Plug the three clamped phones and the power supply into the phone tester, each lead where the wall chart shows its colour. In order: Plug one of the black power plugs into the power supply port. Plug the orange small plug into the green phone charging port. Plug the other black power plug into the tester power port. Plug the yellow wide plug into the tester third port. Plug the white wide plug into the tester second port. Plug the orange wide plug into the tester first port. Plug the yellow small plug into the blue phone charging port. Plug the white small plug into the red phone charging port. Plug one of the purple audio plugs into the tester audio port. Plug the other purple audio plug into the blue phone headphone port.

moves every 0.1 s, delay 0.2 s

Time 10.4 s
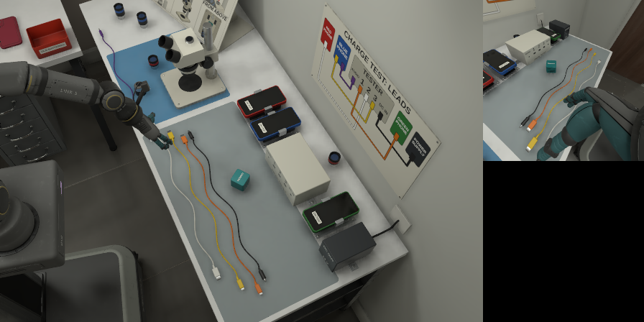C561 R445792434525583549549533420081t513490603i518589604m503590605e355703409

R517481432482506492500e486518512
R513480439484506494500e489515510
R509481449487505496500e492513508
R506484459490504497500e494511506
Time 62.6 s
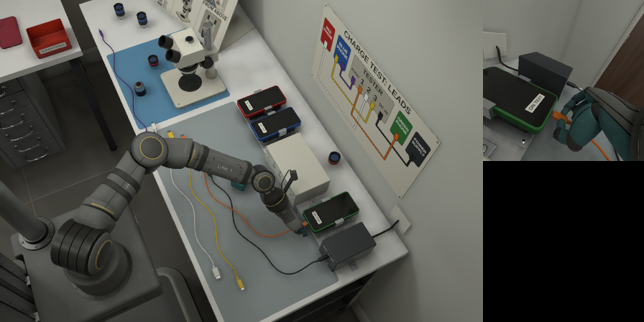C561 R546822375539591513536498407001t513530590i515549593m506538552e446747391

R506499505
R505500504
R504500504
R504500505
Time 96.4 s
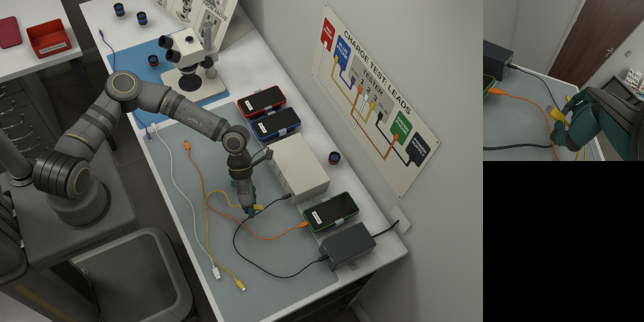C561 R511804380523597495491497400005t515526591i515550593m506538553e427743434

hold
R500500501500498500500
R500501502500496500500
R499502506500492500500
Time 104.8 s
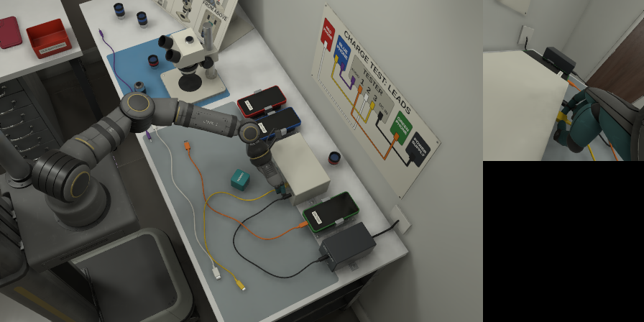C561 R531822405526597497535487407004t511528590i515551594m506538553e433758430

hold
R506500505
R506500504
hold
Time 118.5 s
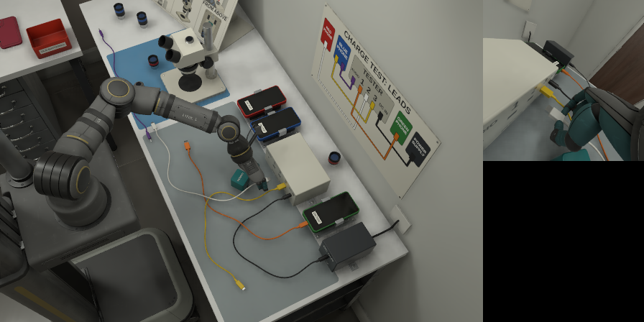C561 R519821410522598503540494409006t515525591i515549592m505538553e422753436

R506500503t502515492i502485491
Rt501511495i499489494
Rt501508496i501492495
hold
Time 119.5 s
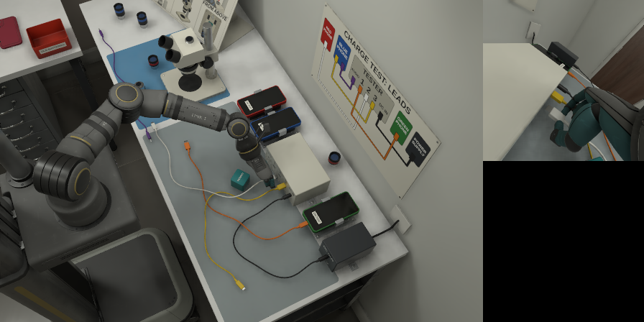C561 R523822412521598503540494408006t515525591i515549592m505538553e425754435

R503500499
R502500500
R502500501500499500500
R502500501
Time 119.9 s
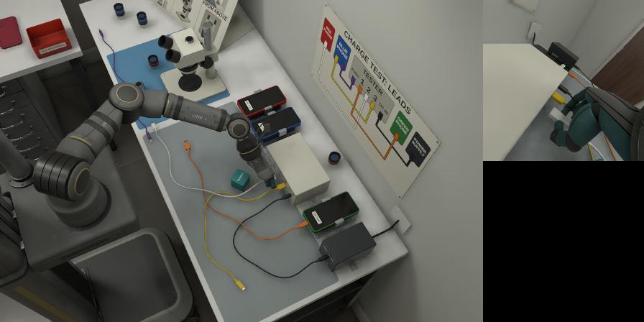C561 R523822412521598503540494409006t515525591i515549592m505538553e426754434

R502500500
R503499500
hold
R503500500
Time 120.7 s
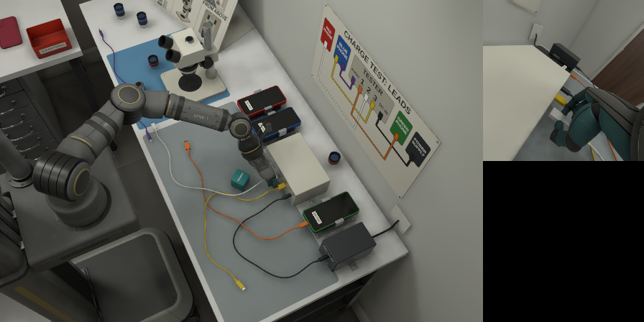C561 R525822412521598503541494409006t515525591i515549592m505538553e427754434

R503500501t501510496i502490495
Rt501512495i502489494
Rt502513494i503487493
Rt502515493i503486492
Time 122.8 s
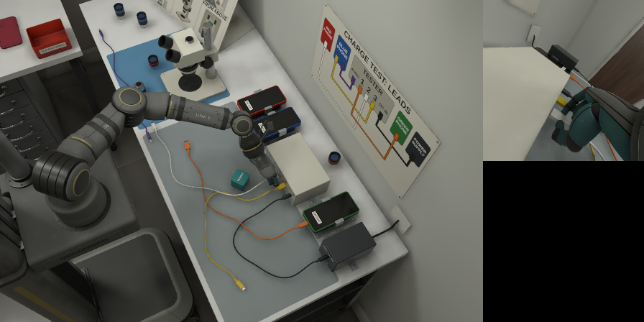C561 R526822413522598499539491408005t514527591i515550593m505538552e428756433

hold
hold
hold
hold
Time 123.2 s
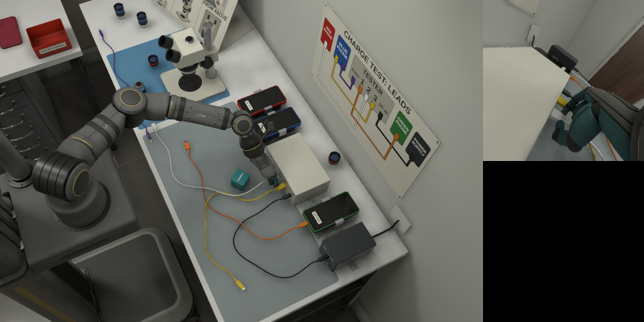C561 R526822413522597499538490408005t513527591i515550593m505538552e428757433

Ri508472473
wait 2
R504500503500500499500
R504500504
R504501505499501499500
R505501505
R506501505
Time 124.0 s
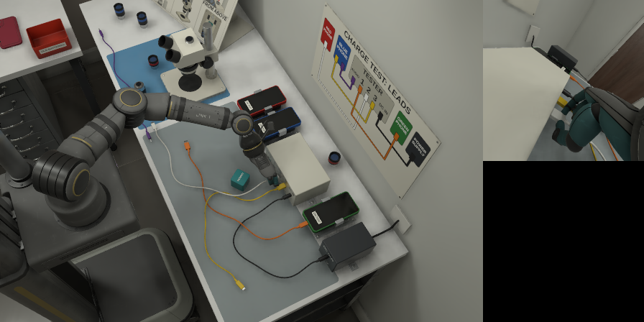C561 R526822413523597498537490408004t513527591i515551593m505538552e428757433

R506501504
R507501503
R506500502
R506499502
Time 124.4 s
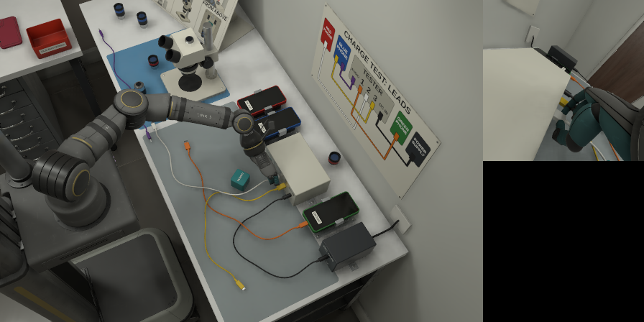C561 R527822414523597498537489408004t513528591i515551593m505538552e429758432

R505499503
R506499503t507528478
R507500503
R506500504
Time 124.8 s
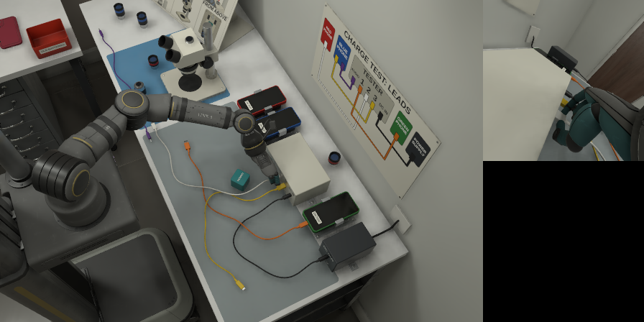C561 R527822414523597498537489408004t513528591i515551593m505538552e429758432

R505500505
hold
R506500504
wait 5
R504500503498499499500t503516491i504482489
R502500502495499497500t501500500i500499500
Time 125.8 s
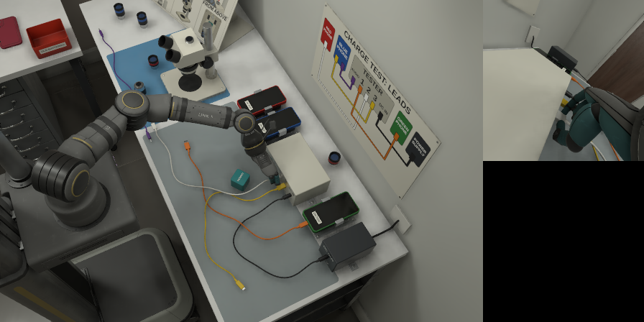C561 R527822414523597497536489407004t513528591i515551593m505538552e429758432

R501500502492499496500t500499500i500501500
R500500501491500495500t501498500i500502500
R500500501491500496500t501498500i500502499
R499499500492500496500t501497500i500502499
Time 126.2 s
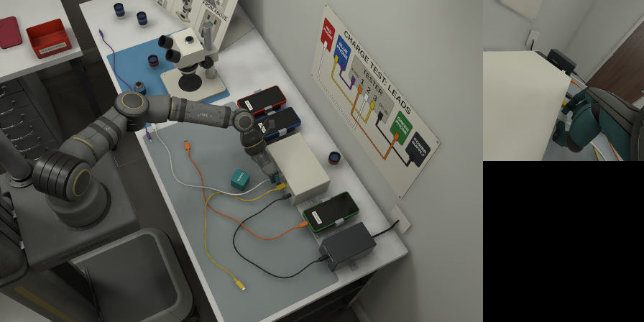C561 R527822414527596491537481409007t512526591i514553594m505538552e428761432

R499495499t501496500i500504499m500499504
R497489498t501498500i500503498m500498506
R492480495i500501499m500498506
R486472493i500499499m500500505
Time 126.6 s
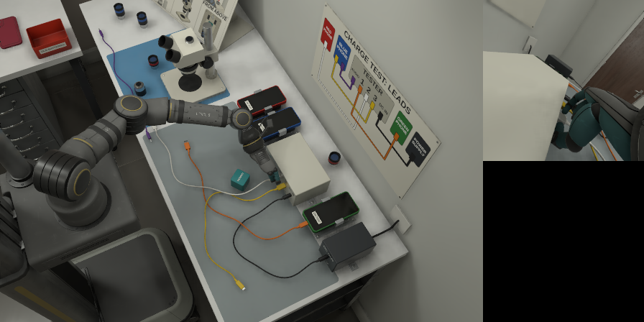C561 R527820414530594484536474410011t513523591i514557592m505537556e426763432

R475464490500498500500m500501504
R467460489500496500500
R461468497501490501500
R460480507502484502500m500500501
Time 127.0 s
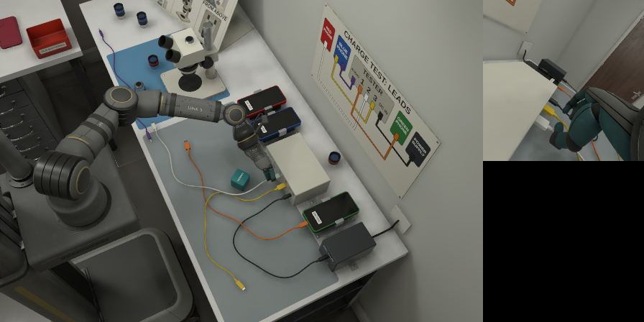C561 R520810411531594485538474411011t514523591i514556592m505537561e417756437

R463492516503479502500
R467498520503477502500
R469501522503476502500
R470503523503476503500
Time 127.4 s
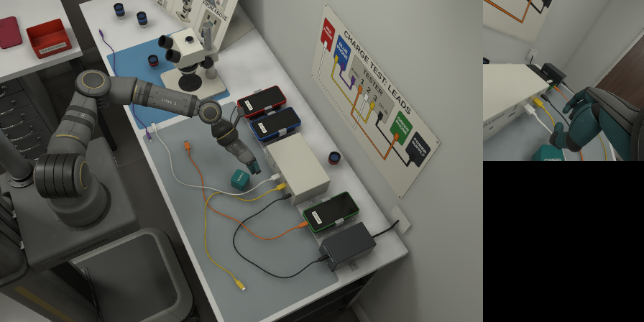C561 R508805416531595495556477420011t514523591i514556592m505537562e401746441

R471503524503476503500
R471503524503476503500
R472502524503476503500
R471503523502476503500
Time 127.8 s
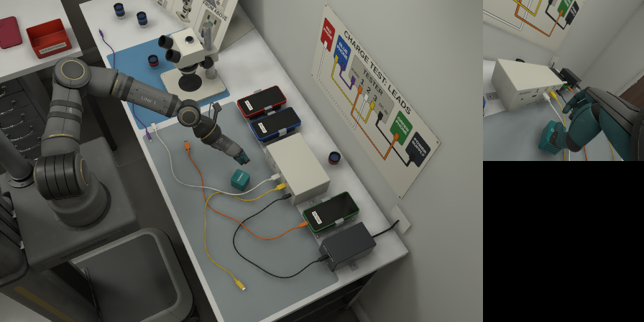C561 R498806424528596506576481438011t514523591i514556592m505537562e393733440

R473503522502477504500
R474503522502478504500
R477502521502480503500
R479501519502482503500
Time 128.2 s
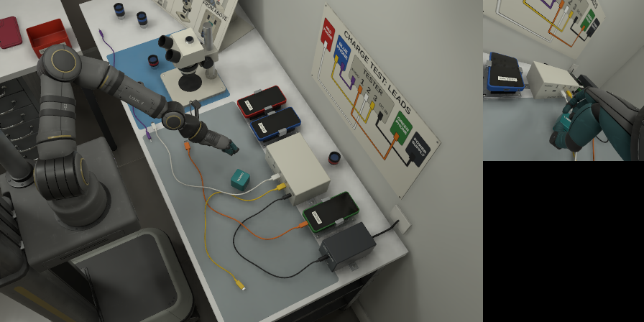C561 R489807432522596515590486459011t514523591i514556592m505537562e395715434

R482500516501485503500
R486500512501488502500
R490500509501491502500
R494500506501494501500
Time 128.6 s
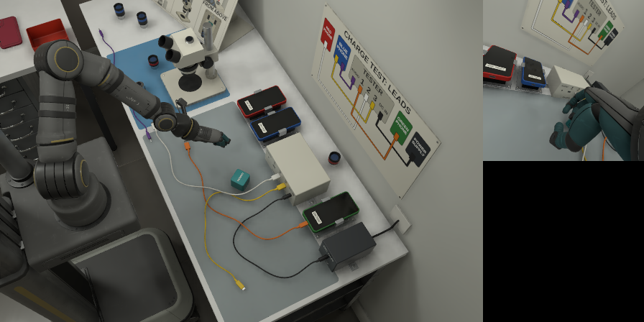C561 R482808438516597520597489477011t514523591i514556592m505537562e399706428

R497500503501496501500
hold
hold
hold
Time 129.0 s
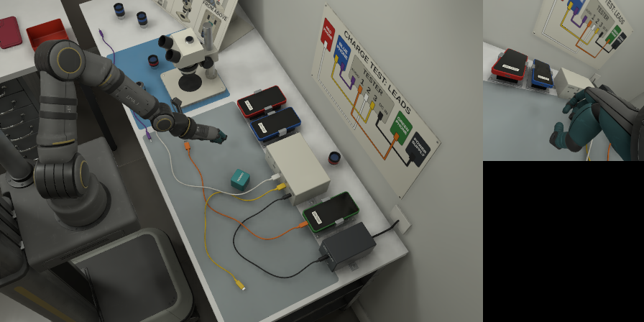C561 R480808440514597521598490482011t514523591i514556592m505537562e401703426

hold
B497497500
B488489500
B477480500
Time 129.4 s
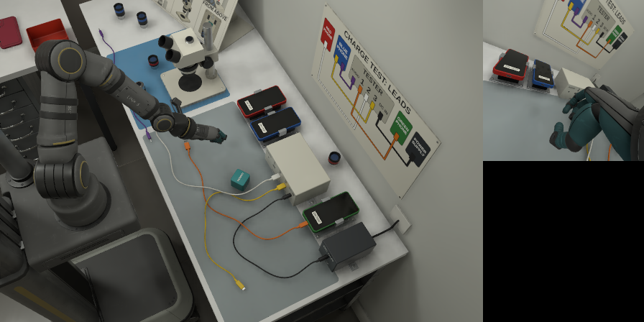C561 R480808440514597521598490483011t514523591i514556592m505537562e402703425

B472475500
B476478500
B486488500
hold
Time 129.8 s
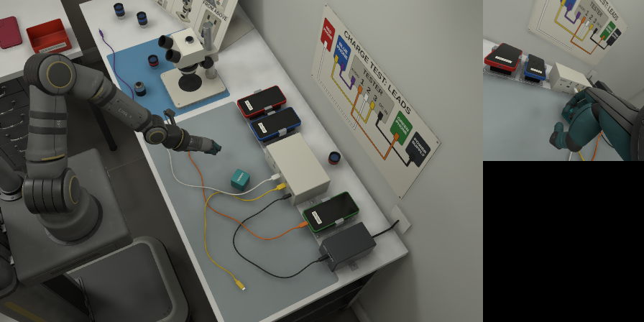C561 R475807427514597522598490482011t514523591i514556592m505537562e397703413

hold
hold
hold
R498500501500498500500t500498500i499502500
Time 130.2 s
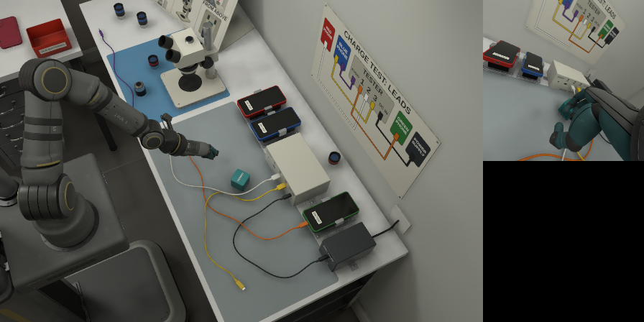C561 R475808426514597521598490483011t514523591i514556592m505537562e396703412

R496500504500496501500
R491501508500492501500i500502500
R487501511501488502500
R482502516501483503500
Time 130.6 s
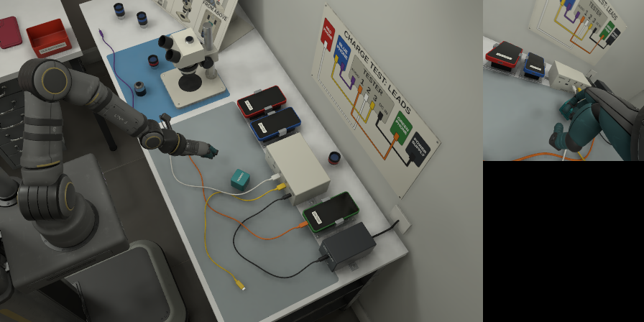C561 R473808427512597522599490486013t514521591i514558592m505537562e396702411

R478502520500480504500
R476504523500479504500
R476507523500479503500
R480516518501482503500
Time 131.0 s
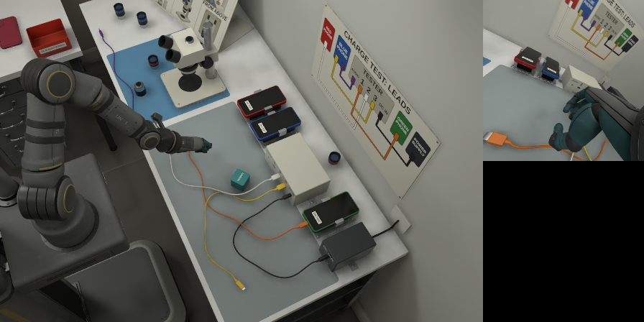C561 R466809434505597524600494507014t514521591i514558592m505537562e401698407

R486524513501487502500
R491527508501492502500
R496524504
R498517501500498501500
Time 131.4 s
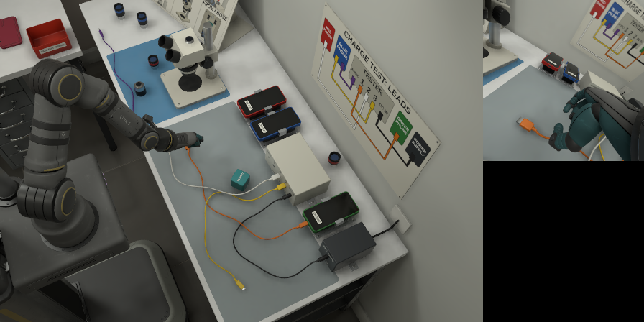C561 R461815439498597524597496523014t514521591i514558592m505537562e406701408

R500511500
R500506500
hold
hold
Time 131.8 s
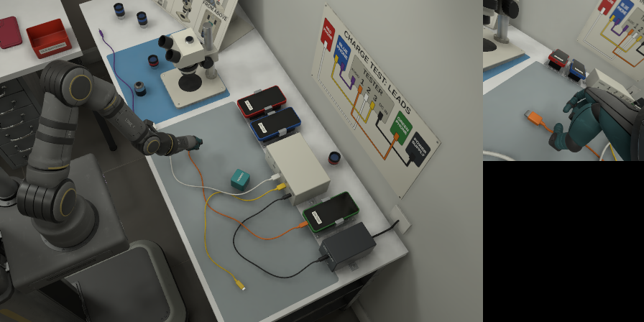C561 R460820440497597524597497525014t514521591i514558592m505537562e408704410

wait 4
R500503501
R500508504500499500500
R499515509500498500500
R498521513500497500500
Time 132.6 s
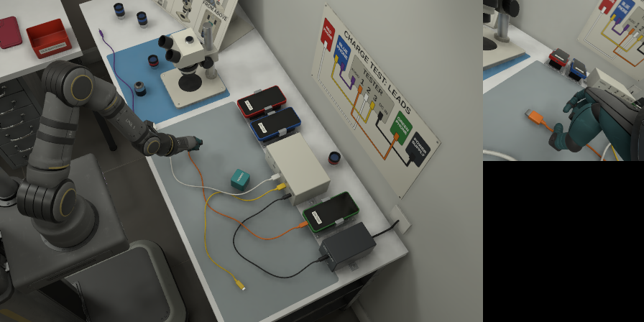C561 R460821440497597524597497525014t514521591i514558592m505537562e408705411

R497524514
R497522513501498500500
R498517509
R499512506
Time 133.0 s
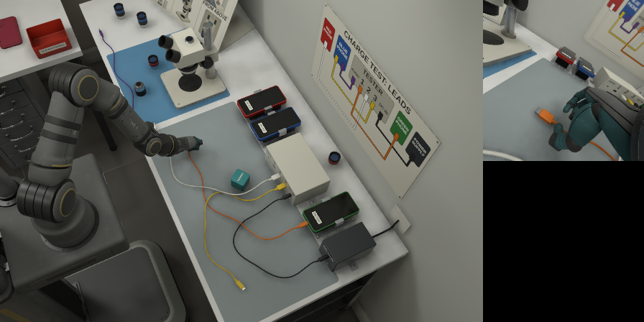C561 R459829444496597524596497528014t514521591i514558592m505537562e409712415

R499508503
R499506502
R500503501
hold
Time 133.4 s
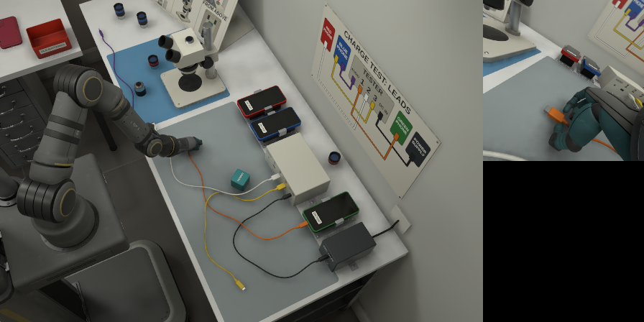C561 R459832446497597525596496528014t514521590i514558592m505537562e410715417

hold
Rt501502500i500497500
Rt501505500i500495500
hold
Ri501495500
Ri501495500
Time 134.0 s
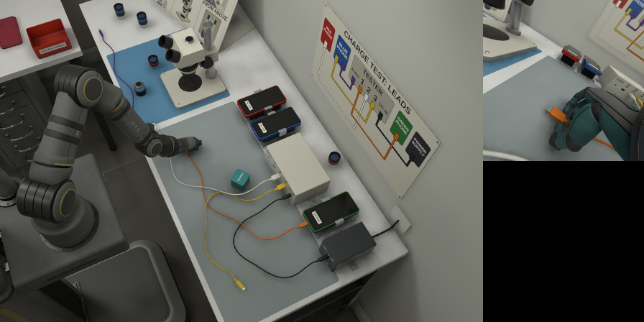C561 R458832447496597525596496528009t514524590i514555592m505537562e410715417

Ri501495500
Rt500499500i500498499
Rt500506497i501493495m500500498
Rt501512494i502488492m500500497
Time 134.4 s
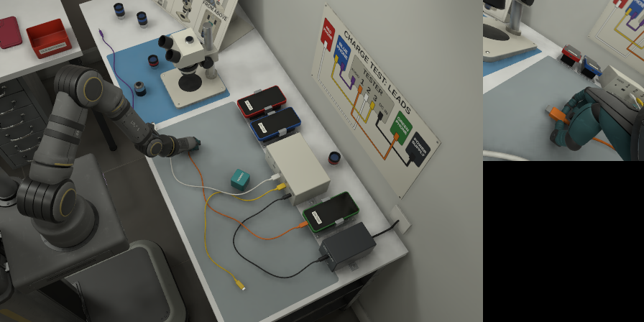C561 R459832447496597525596496528006t515525590i515551592m505537562e410715417

Rt501513494
Rt501511496i502490495m500500497
Rt500506498i501494498
Rm500500497
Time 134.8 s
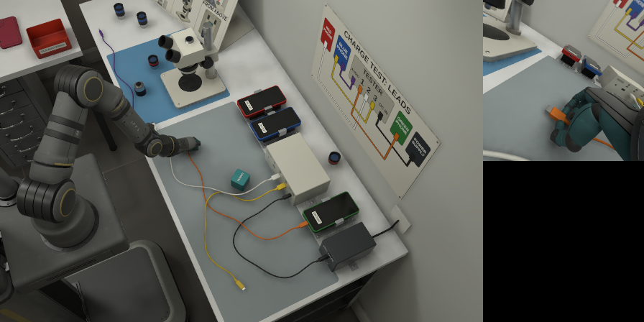C561 R458832447496597525596496528005t515526589i515550591m505537559e410715417

hold
Rt500507497i501493496m500500497
Rt501508497i502491496
Rt501507497i502492496m500500498
R501498499m500501498
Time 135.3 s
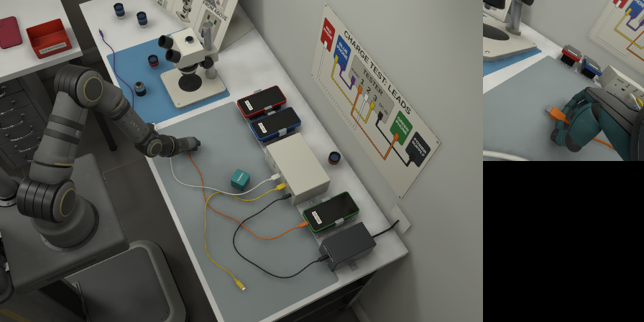C561 R458832447496597525596496528005t515526590i515550592m505537555e410715417

R500493500t500506498i500494497
R502484499
R504473497
R510463491e498469480
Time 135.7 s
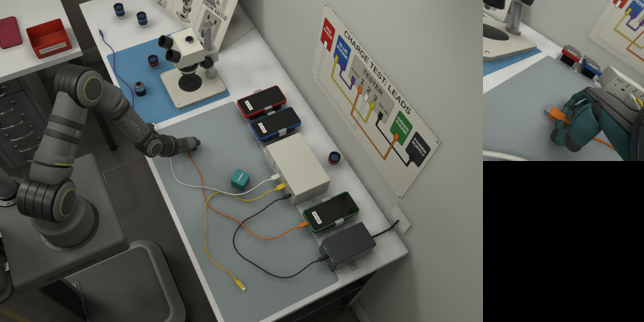C561 R459831447496597525596496528005t515526590i515550592m505538553e409714417

R518455483e502463471
R525450476500502500500
R529448470500504500500t501507497i502493496
R527453468500510500500t501509496i502491495
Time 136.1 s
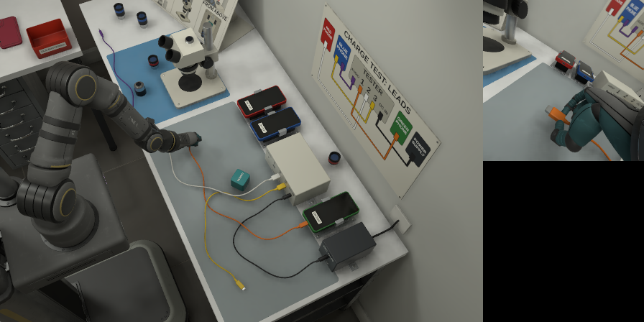C561 R462819443497597525596496528006t515526590i515550592m505538553e410703408

R521465469500516500500t501510495i502490494
R513479472500520500500t501512495i501489494
R507490476499522500500t501513494i502487493
R505496480499522500500t502515493i503486492
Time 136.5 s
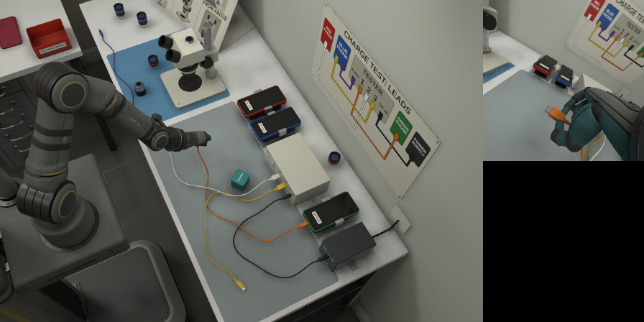C561 R470805433500597525599496517005t515526590i515550592m505538553e407694399

R503499484499520499500
R503499487500517499500
R502499489500514499500
R502499491500511499500t501510495i502490494
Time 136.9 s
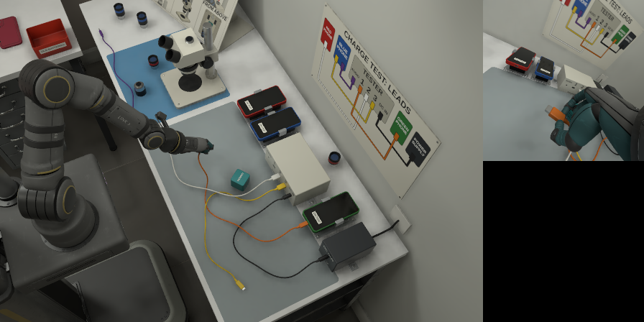C561 R471804427506597524600496493005t515526590i515550592m505538553e399696404

R501500494500508500500t500506497i501494497m500500499
R501500496
R501500498500502500500
hold
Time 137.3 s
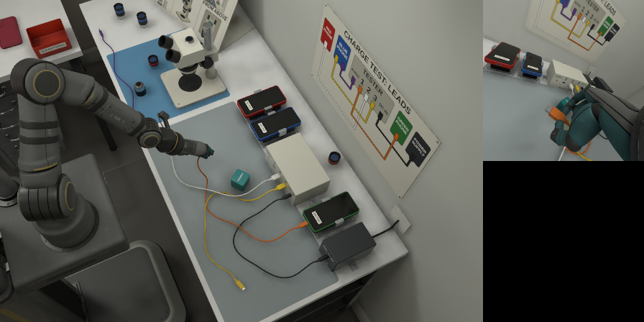C561 R472803424509597523598496481005t515526590i515550592m505538552e394698407

hold
hold
B504500500
B516500500
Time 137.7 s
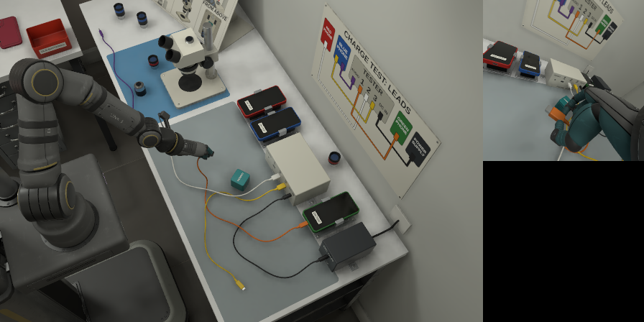C561 R472803424509597523598495480005t515526590i515550592m505538552e394698407

B528500500
B531500500
B521500500
hold
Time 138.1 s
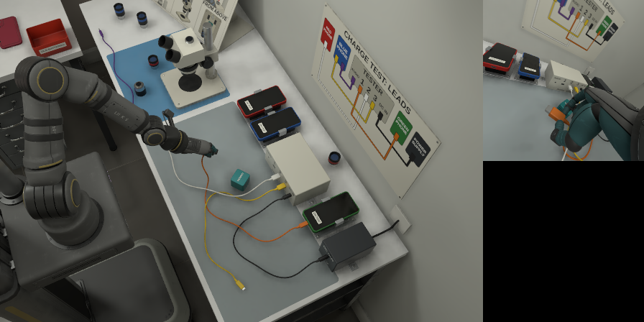C561 R479803427509597523598495480005t515526590i515550592m505538552e402698411

hold
hold
hold
hold
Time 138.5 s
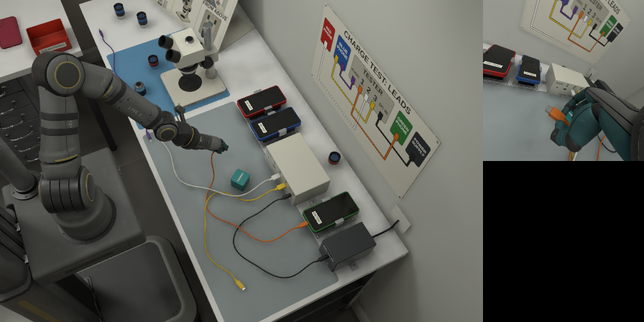C561 R482803429509597523598495480005t515526590i515550592m505538552e404698412

R501500498500502500500
R501499496500504500500
R501499493500508500500
R502500490500512500500
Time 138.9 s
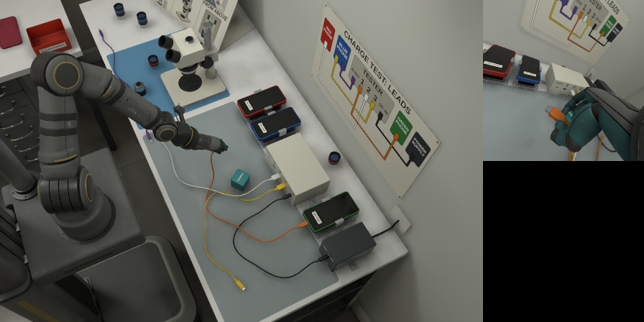C561 R482803428510597523598495479005t515526590i515550592m505538552e403699413

R503500486500516500500
R503499484500520500500
R504499482500522499500
R504498481499523499500
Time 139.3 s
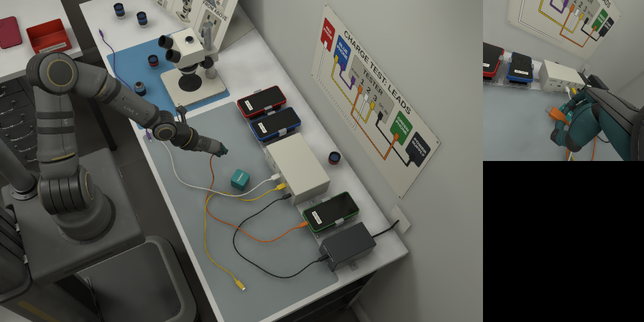C561 R483803425512597521594495466005t515526590i515550592m505538552e396704418

R504498481499524499500
R504498480499525499500
R504499480500525499500
R504499480500525499500
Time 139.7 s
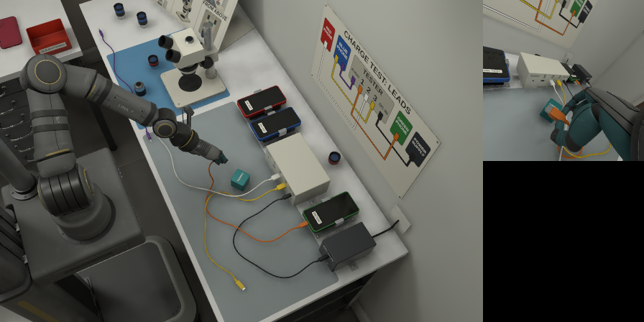C561 R484803419518597517582495442005t515526590i515550592m505538552e386719424

R505499480499525500500
R508500480499524500500
R518505484499523500500
R529510489499521500500
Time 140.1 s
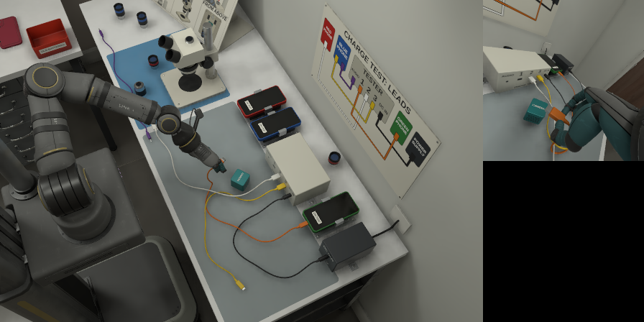C561 R485803412523597511562494422005t515526590i515550592m505538552e384730428

R539516498499515500500
R544521506500508500500t501508497i501492496m500500501
R542523511t501510496i502491495
R537523511t501511495i502489494
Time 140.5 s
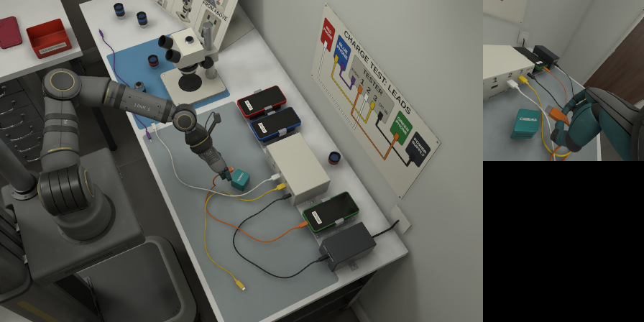C561 R494806409525597504543493410005t515526590i515550592m505538552e397739432

R528519510t501513494i502488493
R520515508t502514493i503487492
R513510506t502515492i503486491
R509507503
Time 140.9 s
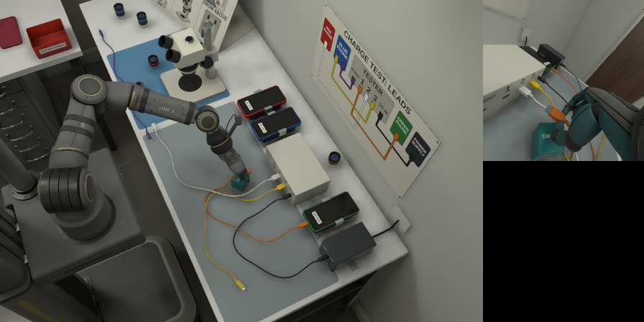C561 R506813413524597504542493410005t515526590i515550592m505538553e407745432

Rt501511495i502490494
Rt500506497i501494497m500500499
R501500500
hold
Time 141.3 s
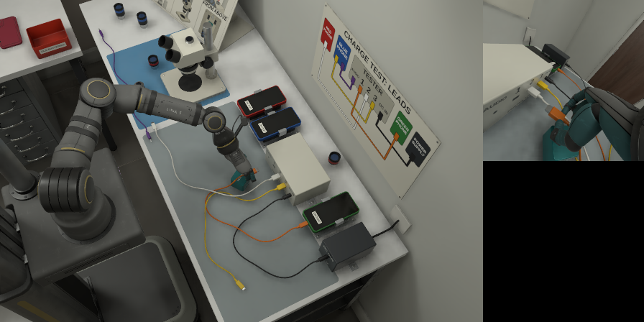C561 R508816414525597504542493410005t515526590i515550592m505538553e409746432

hold
hold
hold
hold
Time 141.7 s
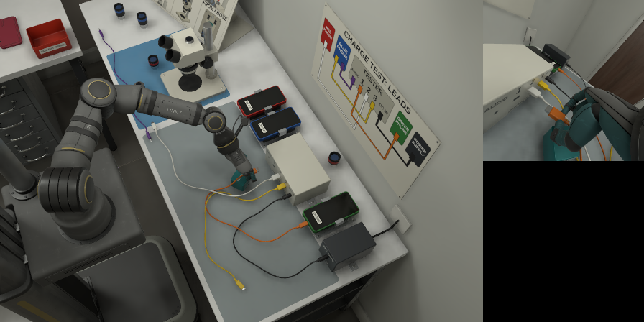C561 R508816414525597504542493410005t515526590i516550592m505538552e409746432

hold
R504502501
R508506504500501501500
R516511508500502501500
R521515510500503502500
R523515511
R521513510500502501500t501508497i501492496m500500501
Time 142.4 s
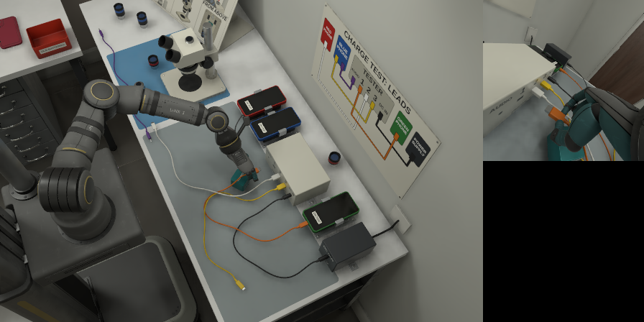C561 R511818416524597504541493409005t515526590i516550592m505538552e414749431

R516508508t501510496i501491495
R511504505t501511495i502490494
R507501503500500500500t501513494i502488493
Rt501508496i501492495
